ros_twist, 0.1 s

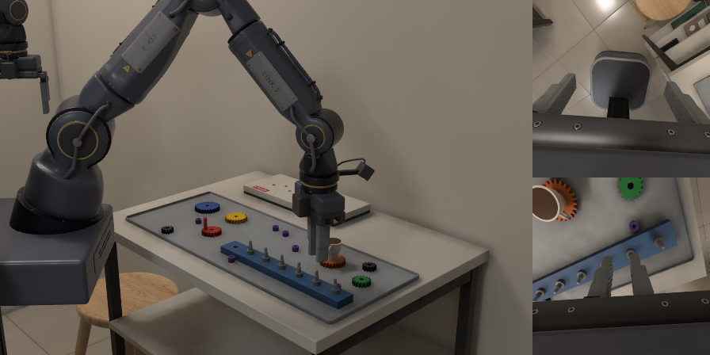R -10 -621 77, 0 0 -100, -94 -35 0, 21. L 445 27 243, 0 0 -100, 0 -100 0, 110. Base. Camera -1173 -498 615, 95 -2 -32, -3 -100 -1

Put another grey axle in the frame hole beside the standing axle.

right_twist: {linear: {x: -0.030, y: 0.006, z: -0.108}, angular: {x: -0.01, y: 0.00, z: -0.03}}
right_gripper: {position: 0.021}
left_twist: {linear: {x: -0.003, y: -0.001, z: 0.001}, angular: {x: 0.00, y: 0.00, z: 0.00}}
left_gripper: {position: 0.110}
cmd_vel: {linear: {x: 0.000, y: 0.000}, angular: {z: 0.00}}
